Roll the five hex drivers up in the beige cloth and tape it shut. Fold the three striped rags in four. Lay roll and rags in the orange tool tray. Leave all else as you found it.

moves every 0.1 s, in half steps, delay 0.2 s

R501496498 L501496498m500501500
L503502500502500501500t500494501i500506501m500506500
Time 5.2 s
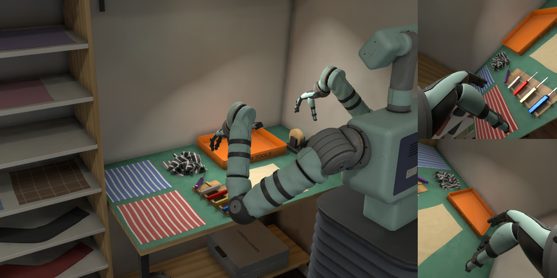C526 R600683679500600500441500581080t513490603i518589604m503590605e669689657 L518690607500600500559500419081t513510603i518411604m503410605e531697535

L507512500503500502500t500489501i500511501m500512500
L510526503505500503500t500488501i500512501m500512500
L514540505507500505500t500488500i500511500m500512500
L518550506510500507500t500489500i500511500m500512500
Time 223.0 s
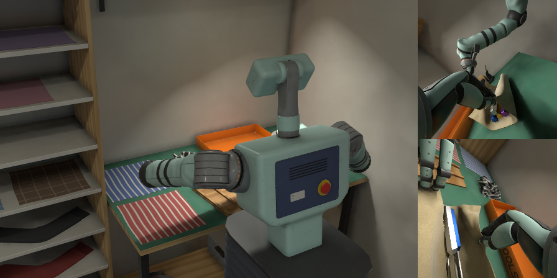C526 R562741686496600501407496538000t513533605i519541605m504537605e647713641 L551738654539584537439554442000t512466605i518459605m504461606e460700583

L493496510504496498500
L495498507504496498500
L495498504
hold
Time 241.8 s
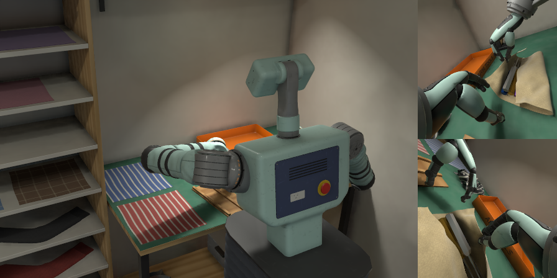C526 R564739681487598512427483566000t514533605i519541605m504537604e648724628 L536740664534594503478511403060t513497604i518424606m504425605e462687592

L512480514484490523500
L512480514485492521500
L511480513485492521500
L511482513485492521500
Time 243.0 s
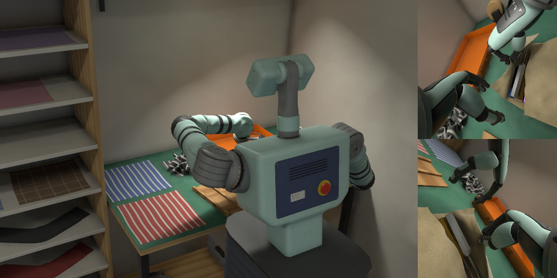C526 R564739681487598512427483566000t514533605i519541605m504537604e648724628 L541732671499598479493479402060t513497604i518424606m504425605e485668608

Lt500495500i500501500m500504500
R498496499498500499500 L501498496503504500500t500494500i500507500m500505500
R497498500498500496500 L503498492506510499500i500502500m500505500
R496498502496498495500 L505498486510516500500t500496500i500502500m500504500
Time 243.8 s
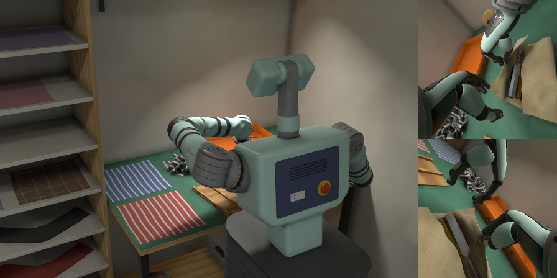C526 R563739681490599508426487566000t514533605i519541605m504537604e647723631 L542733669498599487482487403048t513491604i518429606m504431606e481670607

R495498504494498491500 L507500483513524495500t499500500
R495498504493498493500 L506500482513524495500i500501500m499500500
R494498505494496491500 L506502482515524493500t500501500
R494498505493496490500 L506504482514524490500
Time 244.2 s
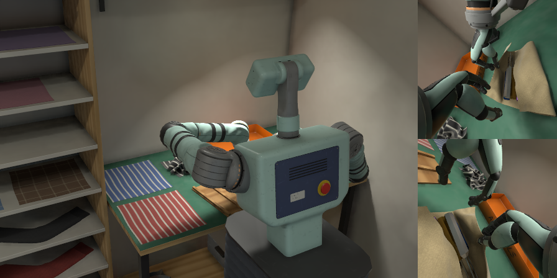C526 R562740683498600502424497565000t514533605i519541605m504537604e644720637 L544733666500600500462500408045t513489604i518430605m504432606e473674603

R495500504491498491500 L506506482514524490500i500501500
R495500504494498491500 L506508482514522490500
R496502502493496490500 L504510481514522490500
R496504502493498490500 L504512481513524489500m501500500
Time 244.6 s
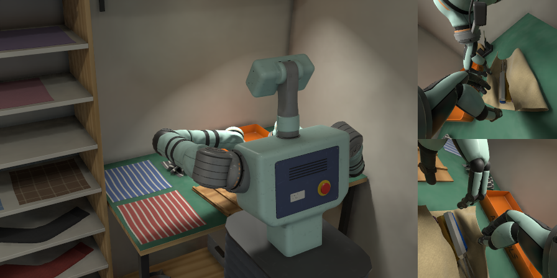C526 R561740684505600496422506563000t514533605i519541605m504537604e640717642 L545735663507599511446513417045t513490604i518432606m503432606e468680599

R495502504493498490500 L504512481513524489500
R495502504493496490500 L504512483513522489500
R495504504494498491500 L504512483511522488500
R495504504494498491500 L504514481509522487500
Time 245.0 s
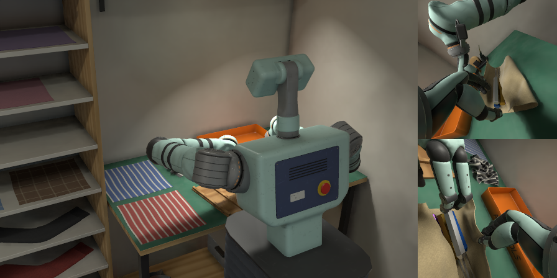C526 R561742685513599490422516560000t514533605i519541605m504537604e637714646 L547738659517597519434525429045t513490604i518432605m504432606e464685595

R496502502494498491500 L503512482509522487500
R494502501494498491500 L503512485508520489500
R496500499495498494500 L504514488507514490500
R498498499 L503516492505508493500
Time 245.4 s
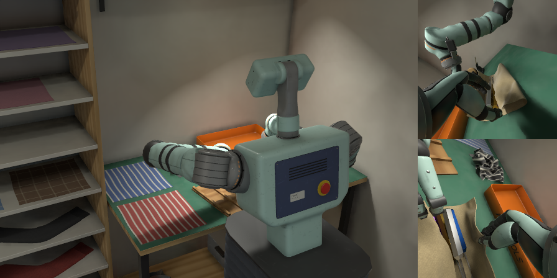C526 R560743686519597486422523558000t513533605i519541605m504537604e634713648 L548741657528594522427535442045t513490604i518432605m504432606e462684594

R498498499 L503516495
L502514497
L502512497
L501508498
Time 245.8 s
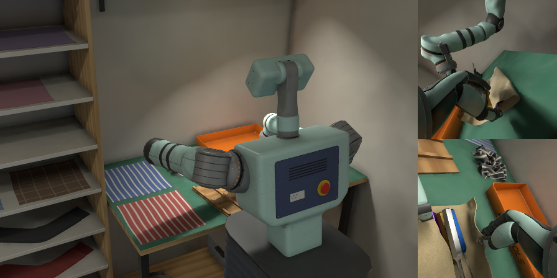C526 R560744687522596484422527557000t513533605i519541605m504537604e633712649 L549745656534591523425541449045t513490604i518432605m504432606e463684595

L501504498
hold
L501498496
hold
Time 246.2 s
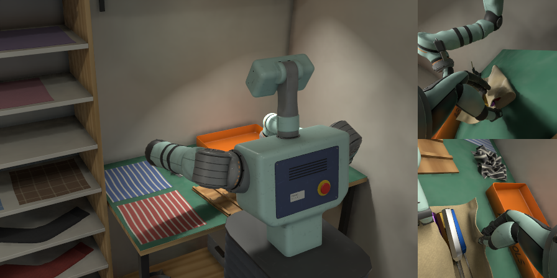C526 R560744687522596484422527557000t513533605i519541605m504537604e633712649 L549748656534591523425541449045t513490604i518432605m504432606e464685595

hold
hold
L502498497
L507496497
L511496498500502500500
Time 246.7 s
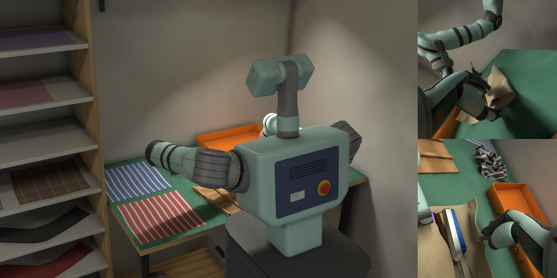C526 R560744687522596484422527557000t513533605i519541605m504537604e633712649 L549748656534591523425541449045t513490604i518432605m504432606e464685595

L513496499
L513496502
L512496504
L510496503
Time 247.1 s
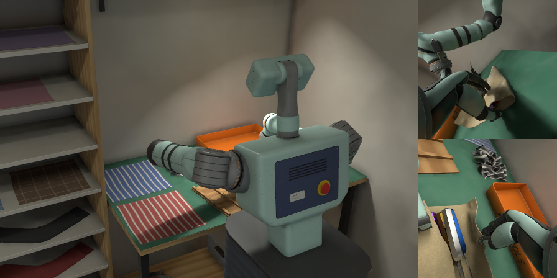C526 R560744687522596484422527557000t513533605i519541605m504537604e633712649 L551748656534591522424541449045t513490604i518432605m504432606e466685596

L510494503
L510492503
L508492503
L504490501
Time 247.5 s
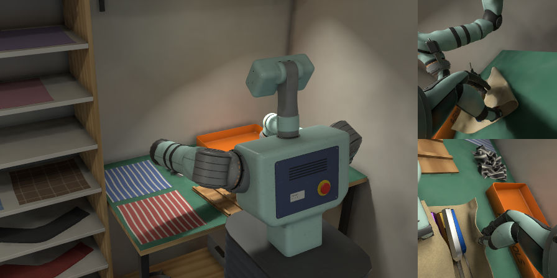C526 R560744687522596484422527557000t513533605i519541605m504537604e633712649 L554747658534591522424541449045t513490604i518432605m504432606e468685597

L503488500
L503490500
L503492500502500501500
hold
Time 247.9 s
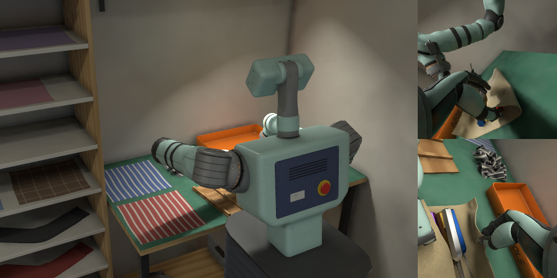C526 R560744687522596484422527557000t513533605i519541605m504537604e633712649 L555746659534591522424541449045t513490604i518432605m504432606e469684599

hold
hold
L498496496t500496500i500504500m500504500
Lt500495500i500505500m500505500
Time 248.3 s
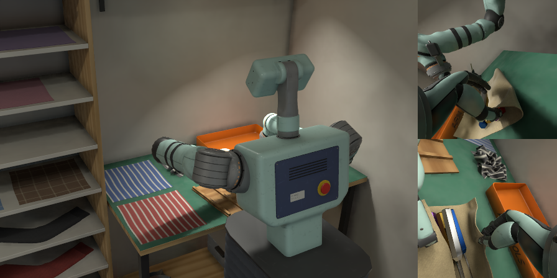C526 R560744687522596484422527557000t513533605i519541605m504537604e633712649 L555745659533591523424540449045t513490604i518432605m504432606e469684599

L496498495499500502500t500495500i500505500m500505500
L496498492t500496500i500505500m500506500
L497496493499500502500t500496500i500506500m500506500
L496496495499500502500t500496500i500506500m500506500
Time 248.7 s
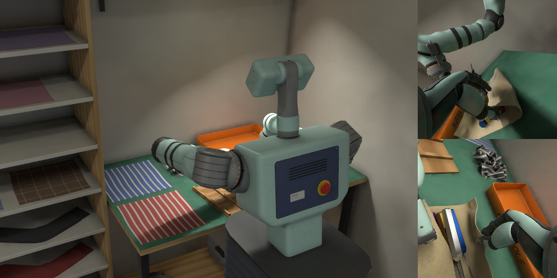C526 R560744687522596484422527557000t513533605i519541605m504537604e633712649 L555745659533592522424540449037t513486604i518436606m504436606e469684599

L496498495499500502500t500496500i500506500m500506500
L497498493499500502500t500496500i500506500m500506500
L497496493t500496500i500506500m500506500
L496496495499500502500t500495500i500506500m500506500
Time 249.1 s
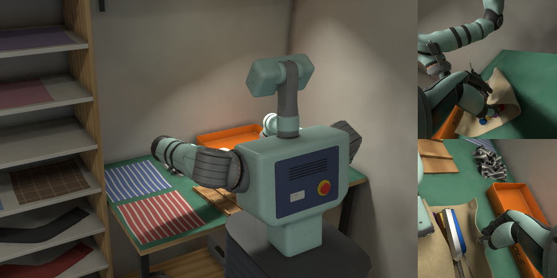C526 R560744687522596484422527557000t513533605i519541605m504537604e633712649 L554746658532592521423538449024t513481605i518444606m504445606e469683599

L495498494t500495500i500506500m500506500
L496498495499500502500t500495500i500506500m499506500
L496498495t500495500i500507500m499506500
L497498493499500502500t500495500i500507499m500506499
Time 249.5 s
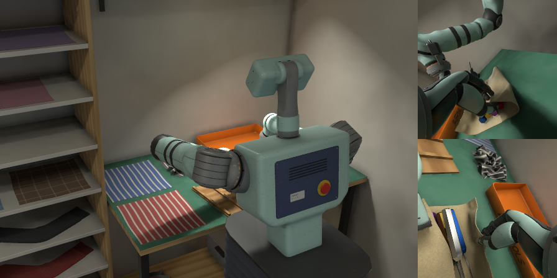C526 R560744687522596484422527557000t513533605i519541605m504537604e633712649 L553746658531593521423537449013t513476605i518450606m504451606e468682599

L497498493t500495500i500507498m500506499
L496496495499500502500t500495500i500506498m500506500
L496496495t500494500m500504500
L497498493499500502500t500493500
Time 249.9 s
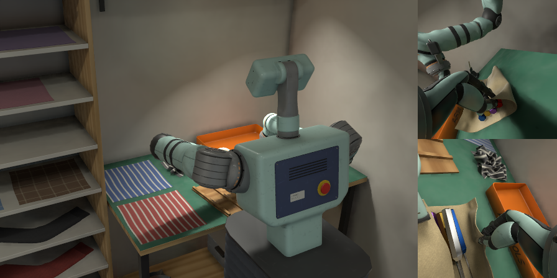C526 R560744687522596484422527557000t513533605i519541605m504537604e633712649 L552746657530593520422536448000t513470605i518459605m503459605e468680599

L497498493t500492499
Lt500491498i499503499m500502499
Lt501481493i498510496m501506497
Lt503472487i497517492m501509495
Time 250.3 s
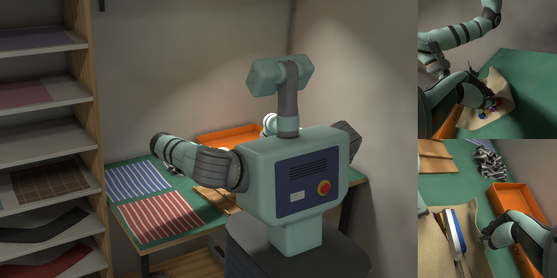C526 R560744687522596484422527557000t513533605i519541605m504537604e633712649 L552746657529594519422534448000t513469606i519458605m503461606e468680599

Lt503469484i497519490m501510494
Li497519490
hold
hold
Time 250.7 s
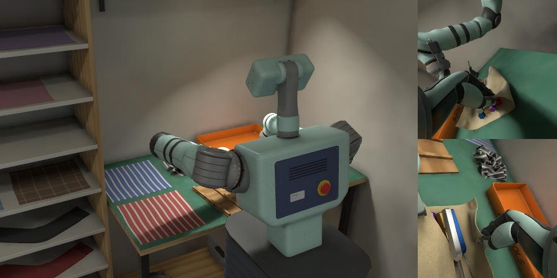C526 R560744687522596484422527557000t513533605i519541605m504537604e633712649 L552746657529594519422534448000t513468606i518459605m504462606e468680599

L502494494504500501500
L500492493509498501500
L499488492516496502500
R500496497 L497486490523494502500
L497484490525492503500
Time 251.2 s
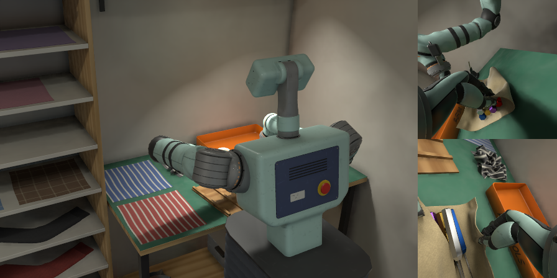C526 R560744687522596484422527557000t513533605i519541605m504537604e633712649 L552745656528593522422536448000t513468606i518459605m504462606e466684596

L497482490525492503500
L497484490528492502500
L497486493528492502500
L496486495527494504500
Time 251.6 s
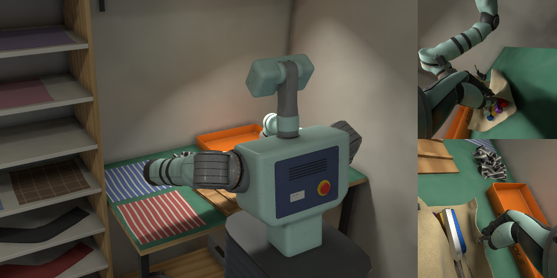C526 R560744687522596484422527557000t513533605i519541605m504537604e633712649 L551742655524588542424544452000t513468606i518459605m504462606e463704584

L497486498528496505500
L497486498528494505500
L497486498528494505500
L496488499528494505500
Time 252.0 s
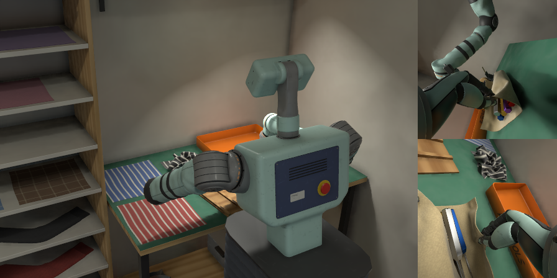C526 R560744687522596484422527557000t513533605i519541605m504537604e633712649 L550739655519578560424550459000t513468606i518459605m504462605e465715575

L496490499525494503500
L496492502522494501500
L494494505516494499500
L491498509506494495500
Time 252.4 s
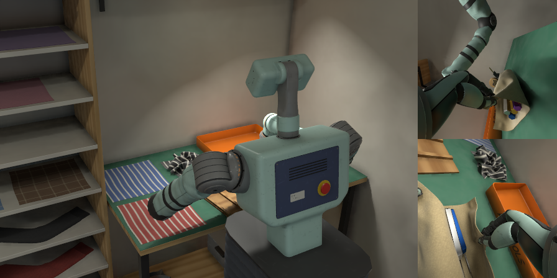C526 R560744687522596484422527557000t513533605i519541605m504537604e633712649 L549736656514565574424555465000t513467606i518458605m504462605e470724568

L489502512500492493500
L489504512494492491500
L489504512491494491500
L491502509487494491500
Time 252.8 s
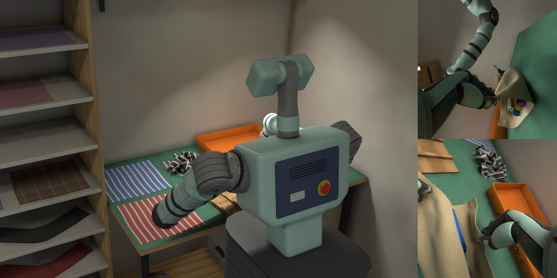C526 R560744687522596484422527557000t513533605i519541605m504537604e633712649 L547737659512562577428559463000t513467605i518458605m504462605e472727566

L493500507482494487500
L493502507479494485500
L493502507478494487500
L493502507479494485500
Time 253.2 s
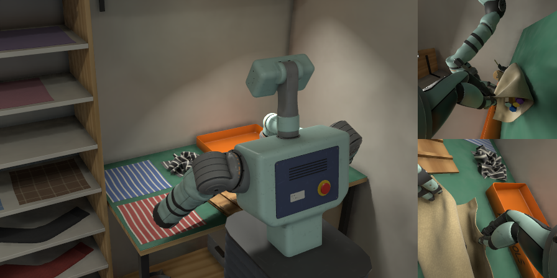C526 R560744687522596484422527557000t513533605i519541605m504537604e633712649 L545738661515570570436561453000t513467605i518458605m504462605e472725568

L494502505479492485500
L494502505479492485500
L494500505478494487500
L492500504476494488500e491478520
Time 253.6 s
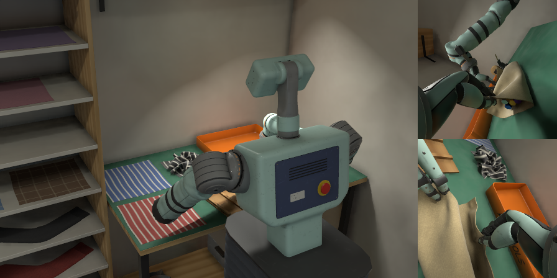C526 R560744687522596484422527557000t513533605i519541605m504537604e633712649 L544740663520579558445558440000t513467605i518458605m504462605e472723571

L493502503476492488500e492480519
L493502503478492487500
L492502504478492487500
L494502505478492487500
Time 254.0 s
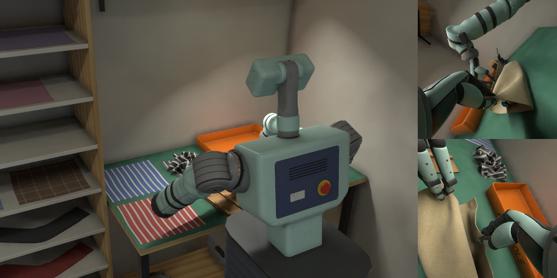C526 R560744687522596484422527557000t513533605i519541605m504537604e633712649 L543741664525586545454551427000t513467605i518458605m504462605e470719574

L495502504478492487500
L493504503478494487500
L493504503478498487500
L493506503476498485500
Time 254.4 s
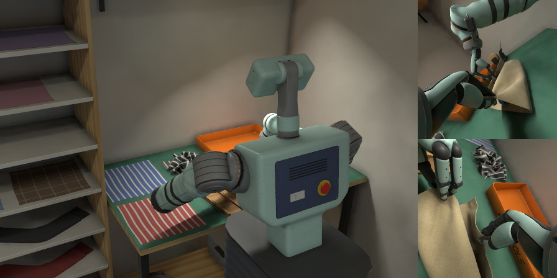C526 R560744687522596484422527557000t513533605i519541605m504537604e633712649 L542743665532589531464542417000t513467605i518459605m504462605e470716577

L495506504477498484500
L495506504479496485500
L494506501480496486500
L497502500485498490500
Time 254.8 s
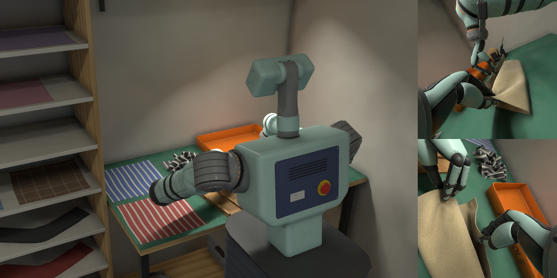C526 R560744687522596484422527557000t513533605i519541605m504537604e633712649 L541745666542589516470530410000t513467605i518459605m504462606e468712581

L497500500490498493500
hold
L500498497498500499500
hold
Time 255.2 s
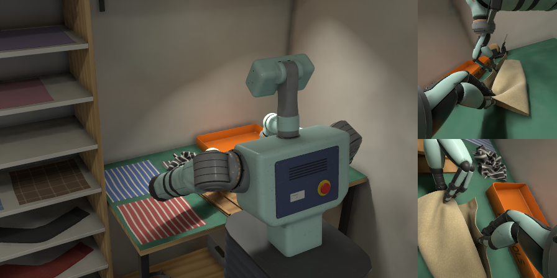C526 R560744687522596484422527557000t513533605i519541605m504537604e633712649 L541746666548587508473523406000t513467605i518459605m504462606e468710582

hold
hold
R501496496
R502496494502500501500
R505496493502500504500
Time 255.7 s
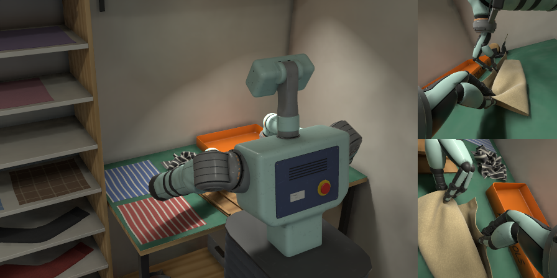C526 R560744687522596484422527557000t513533605i519541605m504537604e633712649 L541746666549587507474523406000t513467605i518459605m504462606e468710583

R507494490505502506500
R506492487509504509500
R505490489509504511500
R506490492509502511500
